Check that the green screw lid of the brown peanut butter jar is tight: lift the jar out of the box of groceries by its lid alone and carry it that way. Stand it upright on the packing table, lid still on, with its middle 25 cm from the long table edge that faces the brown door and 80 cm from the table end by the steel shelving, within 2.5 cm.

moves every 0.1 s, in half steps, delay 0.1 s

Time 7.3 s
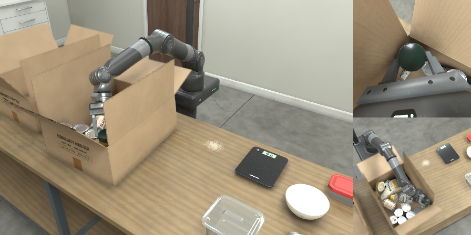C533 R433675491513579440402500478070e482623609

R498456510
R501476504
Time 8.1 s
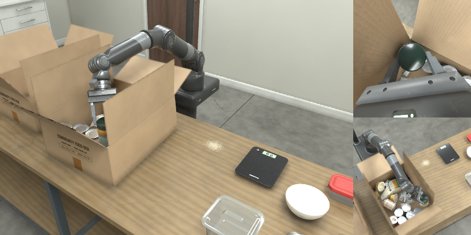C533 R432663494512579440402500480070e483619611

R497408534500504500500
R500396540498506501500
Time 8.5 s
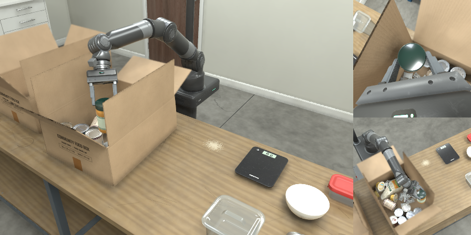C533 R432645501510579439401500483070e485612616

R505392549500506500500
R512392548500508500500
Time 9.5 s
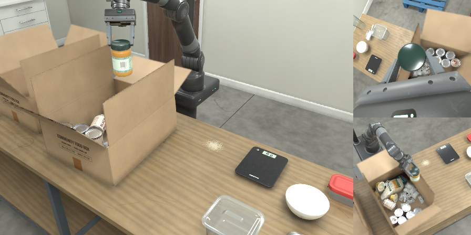C533 R451596523502579439400500497070e499591634

R610476512500508500500
R613500506
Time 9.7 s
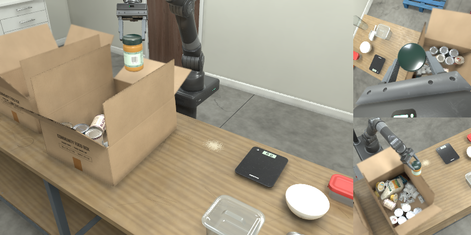C533 R462592525501579439400500499070e506587638

R613518504498504501500
R606538502500504500500
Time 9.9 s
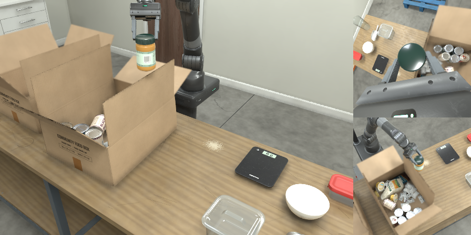C533 R473593525499579439400500501070e513583644

R602550503500504500500
R591566502
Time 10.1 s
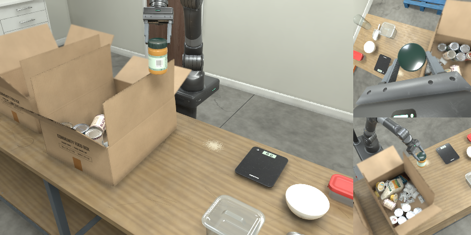C533 R484598525498579439400500503070e519580650

R584574503499502498500
R574584500
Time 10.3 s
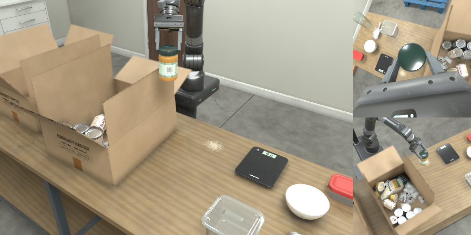C533 R494605525497579438400500504070e522578655

R571588500500502500500
R565592500
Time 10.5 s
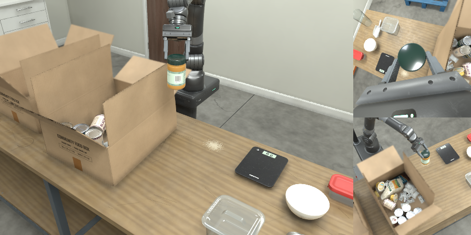C533 R501614525497578438400500505070e524577658

R562594502
R557596502
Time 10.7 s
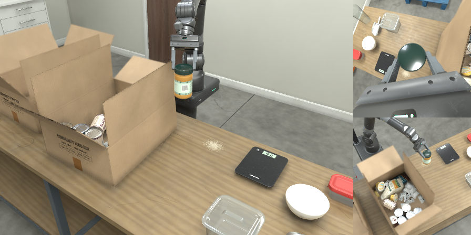C533 R508624525496578438400500506070e526577660

R555598500
R551600501
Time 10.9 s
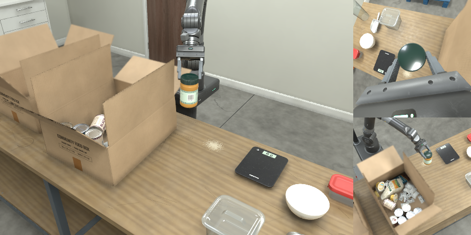C533 R514635524497578438400500505070e527577660

R549602503
R547602502500502500500
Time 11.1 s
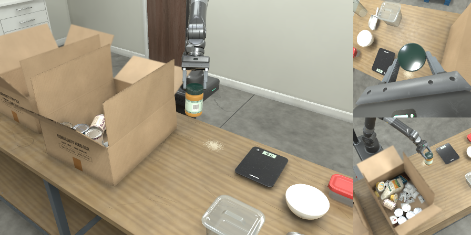C533 R519646524497578438400500505070e528577659

R545602501
R540604500
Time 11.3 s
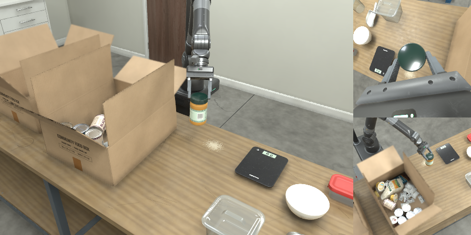C533 R524657524496578438400500506070e530578656

R535606501
R531608503
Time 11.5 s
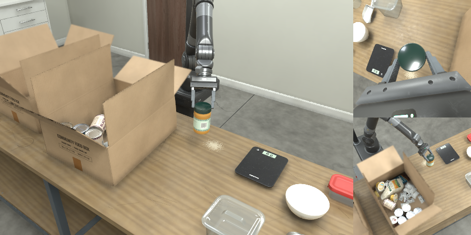C533 R528668524496578438400500506070e533579653

R525606502
R517594501
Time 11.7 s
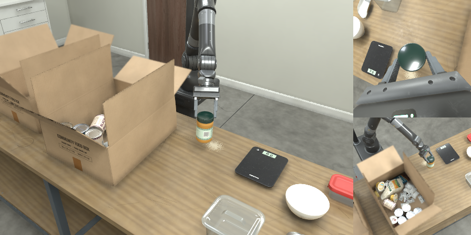C533 R531680524496578438400500506070e535582648

R511578501
R504558502
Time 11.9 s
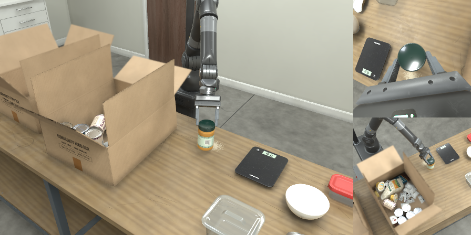C533 R533689524496578438400500506070e537584643

R501542502
R500532503
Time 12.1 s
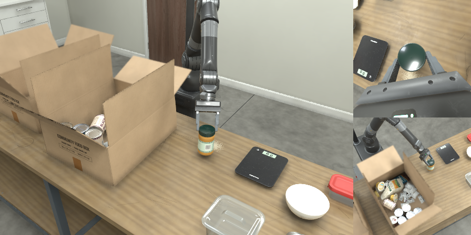C533 R533695524496578438400500506070e538586639

R501526502
R500514500
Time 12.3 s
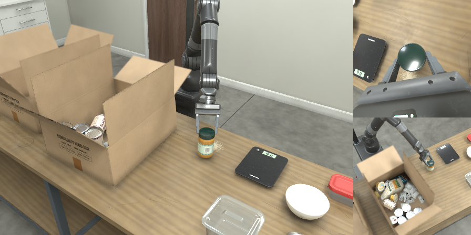C533 R533699524496579438400500506070e538587637

hold
R500502503
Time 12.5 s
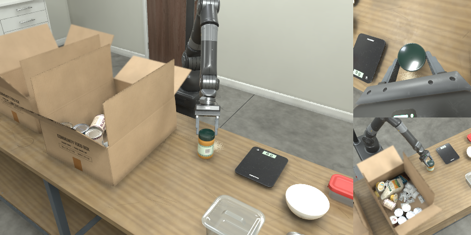C533 R533700524496578438400500506070e538588636

hold
R500504503503500500516
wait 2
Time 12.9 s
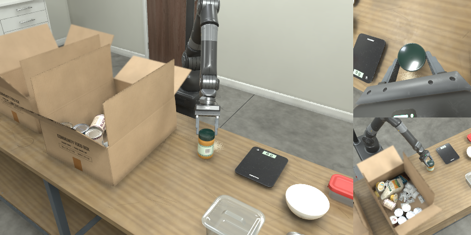C533 R533700524496578438400500506070e538588636

R500502500
hold
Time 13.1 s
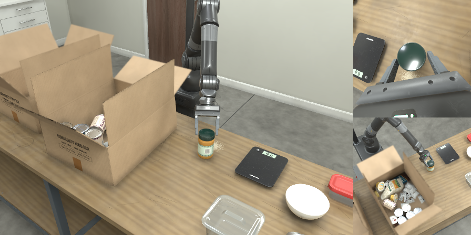C533 R533700524496579438400500506082e538588636

hold
R501498502500500500509
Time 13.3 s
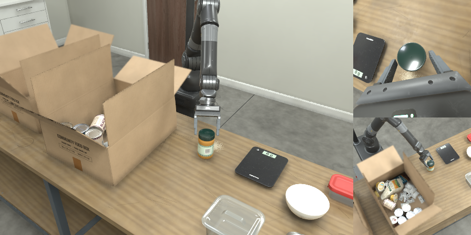C533 R533700524496579439400500506086e538588636

R501490507
R501476517
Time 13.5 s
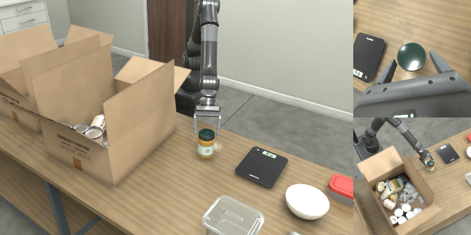C533 R533700524496579439400500506094e538588636

R501458528
R500444534
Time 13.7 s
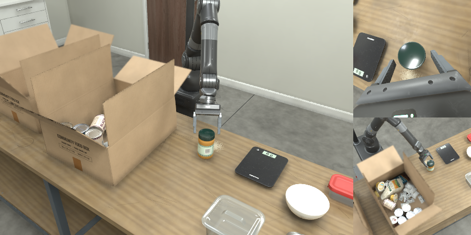C533 R534698526496579439400500506095e538587638

R502426533
R503416529
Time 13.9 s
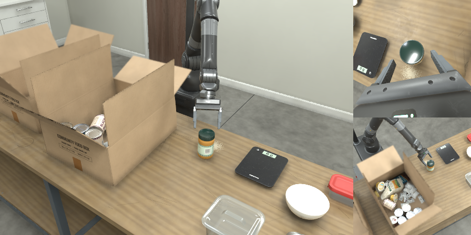C533 R534692529496579438400500506095e538584644

R502420524
R499434517
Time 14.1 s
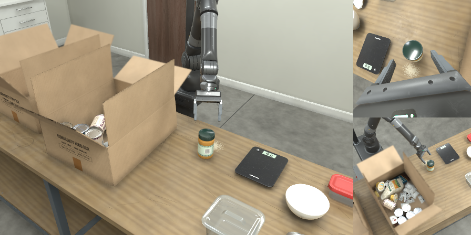C533 R534684533496579438400500506095e537581651

R499454511
R500470506
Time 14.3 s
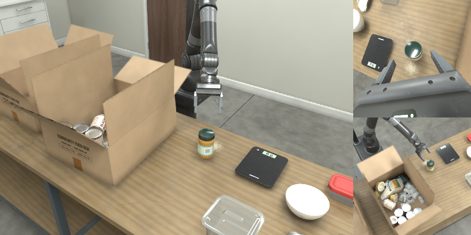C533 R534677535496579439400500506095e536579656

R501486502
hold
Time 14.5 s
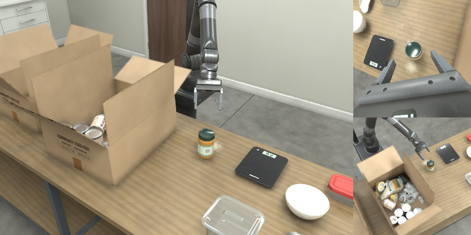C533 R534673535496579439400500506095e536578659

R500500500
hold
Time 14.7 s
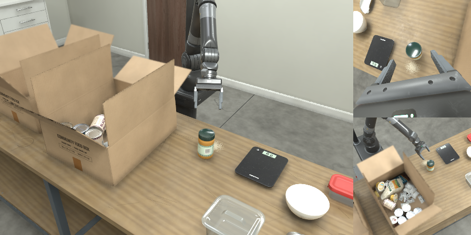C533 R534673535496579439400500506095e536578659

hold
hold
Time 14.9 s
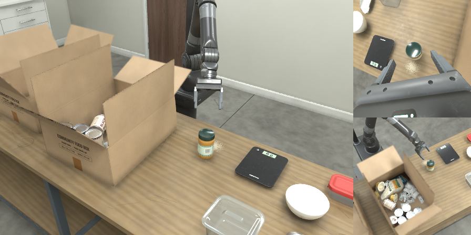C533 R534673535496579439400500506095e535578659

hold
hold
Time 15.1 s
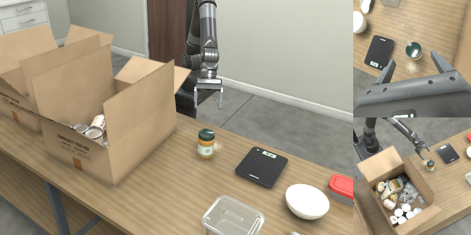C533 R534673535496579439400500506095e535578659

hold
hold
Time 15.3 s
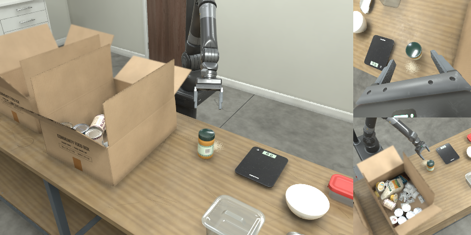C533 R534673535496579439400500506095e535578659

done
